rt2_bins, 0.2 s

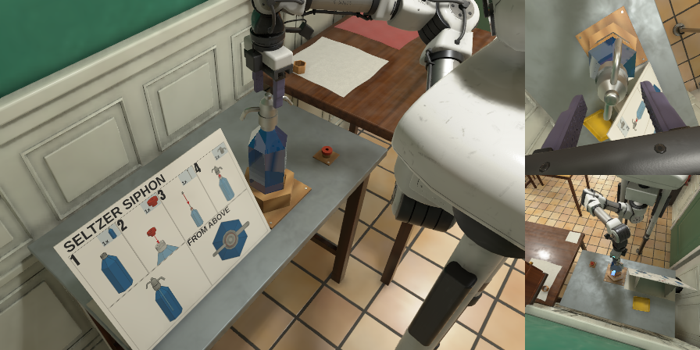R 640 7 1095, 0 -1 -100, -99 13 0, 63. Base. Camera 72 531 1632, 52 -46 -72, -67 -74 -1

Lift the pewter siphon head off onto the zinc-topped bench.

0 128 128 104 127 127 114 109 128 128 128
